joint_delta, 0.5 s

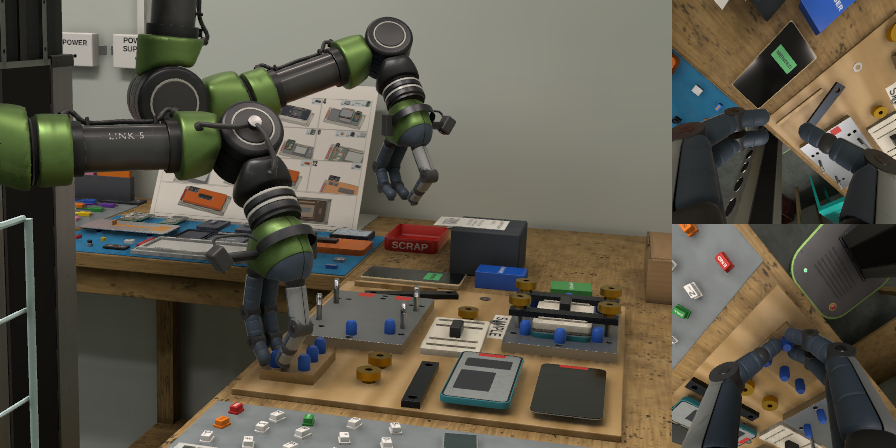R joints -36 -24 115 -38 -80 -103, 320 -131 36, 0 1 -100, -79 62 1, 4, tips 0 -11 146, 12 9 147, -12 11 147. L joints 36 -12 121 41 -100 108, 366 340 129, 0 0 -100, 68 -73 0, 28, tips 0 23 129, 12 -22 130, -12 -22 130. Torso joints 731. Base. Camera 669 -1224 411, -25 95 -20, 97 26 3

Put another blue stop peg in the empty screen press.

R478502526500485474496t500506498i500496498m500496499 L500500500500500500501t500500500i500500500m500500500 B500500500
